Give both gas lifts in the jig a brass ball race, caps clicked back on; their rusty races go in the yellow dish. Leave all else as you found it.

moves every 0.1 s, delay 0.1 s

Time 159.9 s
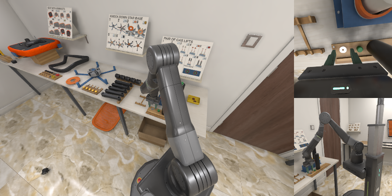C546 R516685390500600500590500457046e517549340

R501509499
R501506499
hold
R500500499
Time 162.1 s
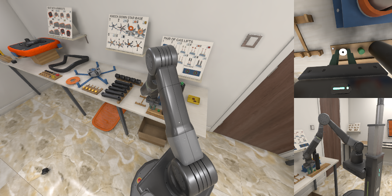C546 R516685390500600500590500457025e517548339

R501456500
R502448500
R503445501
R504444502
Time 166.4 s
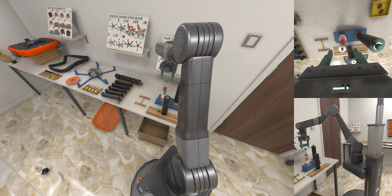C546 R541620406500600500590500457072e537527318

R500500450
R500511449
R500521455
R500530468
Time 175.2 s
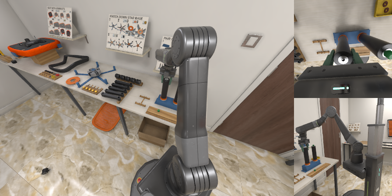C546 R541632410499600500590500457051e537533327

hold
hold
hold
R500501499
R500505499
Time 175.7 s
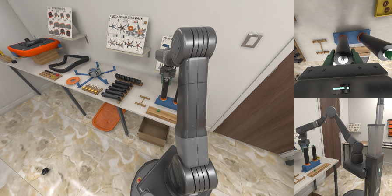C546 R541633410499600500590500457051e537533327

R500504498
R500502498500500500513
hold
R500500499
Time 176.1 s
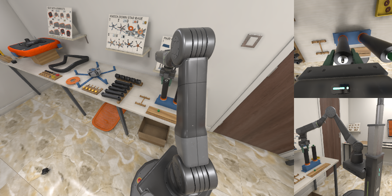C546 R541634410500600500590500457051e536533328

hold
hold
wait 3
R500492499
R500483498
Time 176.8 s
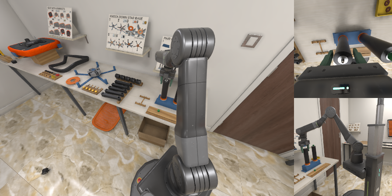C546 R541634410500600500590500457064e536533327

R500470498
R499462496500500500476
R496466490
R493477483
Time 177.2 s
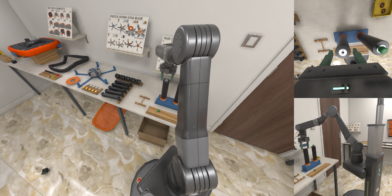C546 R541621409499600500590500457064e537529321

R488488473
R484497465
R483505462
R484514465
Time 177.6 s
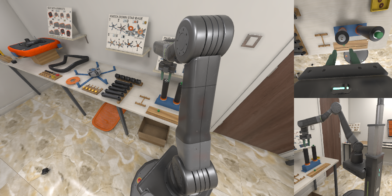C546 R535618397500600500590500457040e535522310

R487528471
R490541477
R493550484500500500500
R496553490
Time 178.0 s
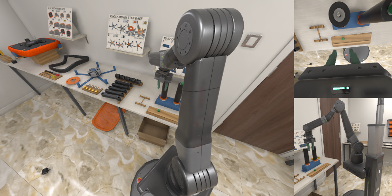C546 R530632386500600500590500457040e533523310

R499554495
R500554498
R500554499
R500553499
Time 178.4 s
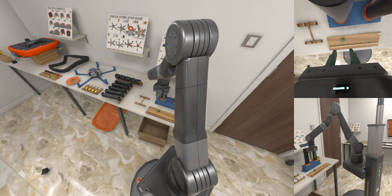C546 R529656384500600500590500457040e529531323

R501551499
R501546499
R500533499
R500520499
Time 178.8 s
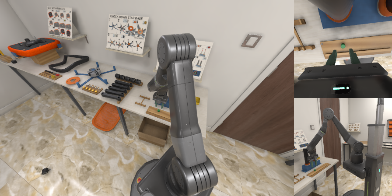C546 R529678384500600500590500457040e526541335

R500508499
R500502499
hold
hold
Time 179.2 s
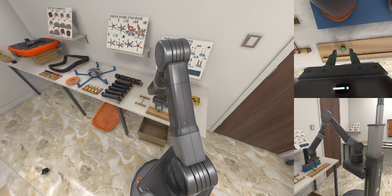C546 R529681384500600500590500457040e525543337

hold
hold
R501499500
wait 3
R500503500
R501507500
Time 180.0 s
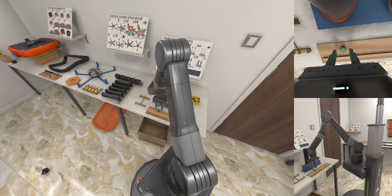C546 R529681384500600500590500457040e525543337

R501509500
R501510500
R501509500
R501507499500500500468
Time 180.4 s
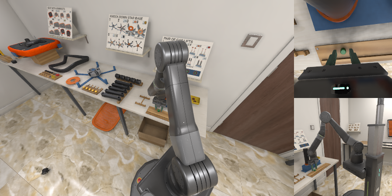C546 R529686384500600500590500457040e525546340

R500504499
R500502499
hold
hold
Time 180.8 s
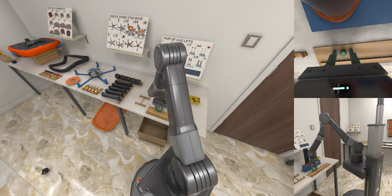C546 R529688384500600500590500457021e524547341

hold
hold
hold
R500493499
R500484499
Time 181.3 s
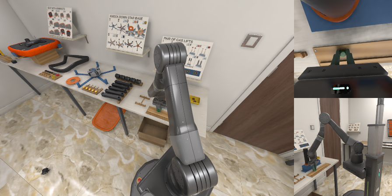C546 R529687384500600500590500457019e525547340

R500470499
R501458500
R501450500
R501447501
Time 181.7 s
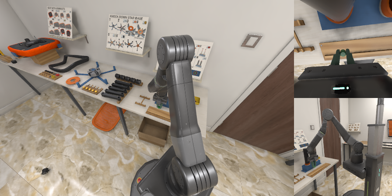C546 R529670385500600500590500457019e527536330

R502447503
R503447504
R504447507
R505447509
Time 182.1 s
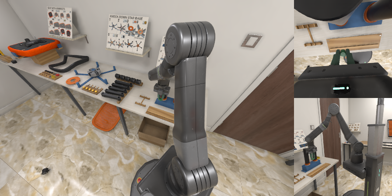C546 R530647387500600500591500458019e532527317

R506448512
R508450516
R511454522
R514459528
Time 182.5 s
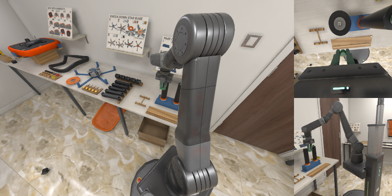C546 R534625394500600500591500457019e535524312

R516468532
R516479534
R513489527
R509496517
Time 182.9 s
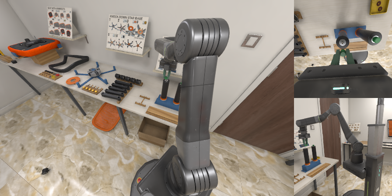C546 R540615408500600499590500457019e537528320

R504499507
hold
hold
hold
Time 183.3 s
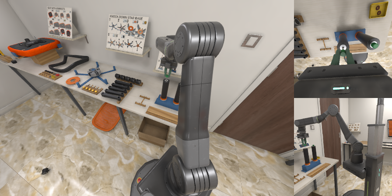C546 R541615410500600500590500457019e537529322

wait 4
R501505499
R501511500
R501513500
R500512499
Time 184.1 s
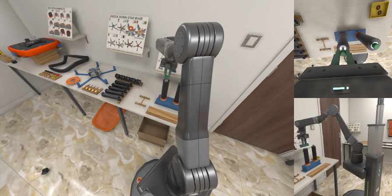C546 R541618410500600500590500457019e537530323

R500511499
R500510499
R500510499
R500509499
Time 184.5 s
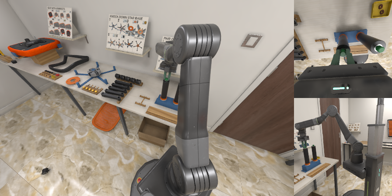C546 R541623410500600500590500457019e537531324

hold
R500508499
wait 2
R501505499
R501502499
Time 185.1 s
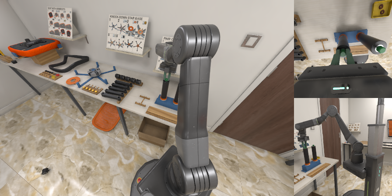C546 R541623411500600500590500457019e537531325

R500499499
R500497498
R501496498
hold
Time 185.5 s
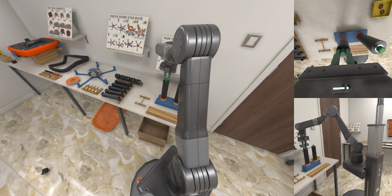C546 R541623410500600500590500457019e537531324

R500496499
hold
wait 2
R500496498501501500515
hold
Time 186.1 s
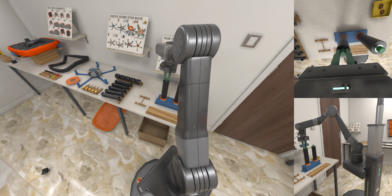C546 R541623410500600500590500457019e537530323

R500496499500500500500
hold
hold
hold
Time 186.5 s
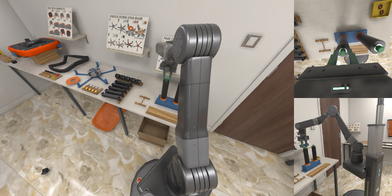C546 R541622411500600500590500457034e537530324

hold
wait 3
R500500498
hold
hold
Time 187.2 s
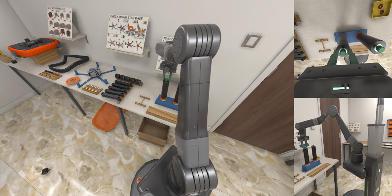C546 R541622410500600500590500457034e537530324

hold
R500493499500500500526
R500486498
R500476497
R499468496500500500540
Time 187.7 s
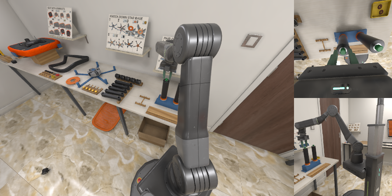C546 R541618410500600500590500457053e537529322

R495467489500500500540
R491471479500500500529
R486476468
R482482461
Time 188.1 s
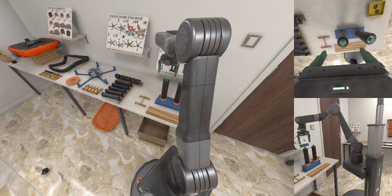C546 R538605404500600500590500457110e537523312

R482487460
R484491463
R488495473500500500500
R493497483
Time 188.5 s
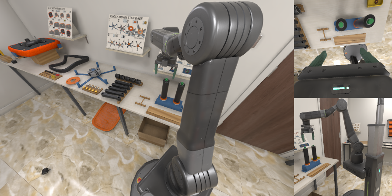C546 R530600387500600501590500457110e536517298

R497498492
hold
hold
hold
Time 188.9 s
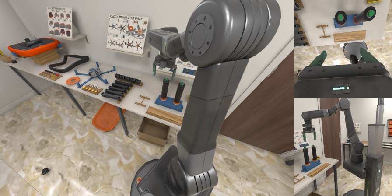C546 R529600385500600500590500457110e536517296

hold
hold
hold
hold
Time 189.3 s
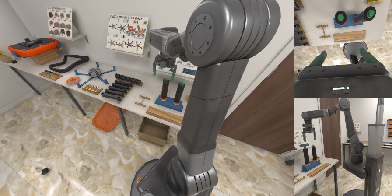C546 R529600385500600500590500457110e536517296

hold
hold
hold
hold
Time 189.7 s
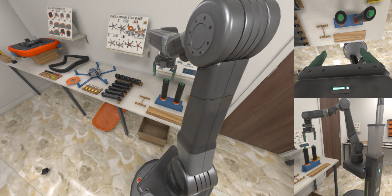C546 R529600385500600500590500457110e536517296

done
